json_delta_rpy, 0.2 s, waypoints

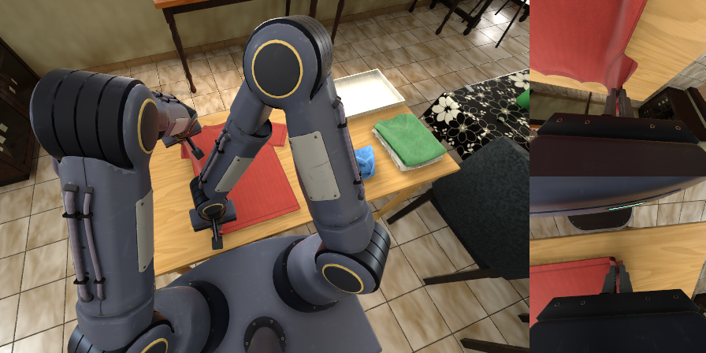R 271 46 47, 0 11 -99, 0 99 11, 5. L 569 77 113, 46 16 -87, -26 96 4, 5. Base. Camera 34 -21 726, 45 -16 -88, -33 -94 0

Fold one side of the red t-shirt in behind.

{"right": {"position": {"x": 0.2, "y": -8.7, "z": 3.5}, "rotation": {"roll": 2.2, "pitch": 0.3, "yaw": 0.0}, "grip": 0.06}, "left": {"position": {"x": -0.3, "y": -26.4, "z": 6.9}, "rotation": {"roll": 4.2, "pitch": -1.7, "yaw": -6.1}, "grip": 0.06}}
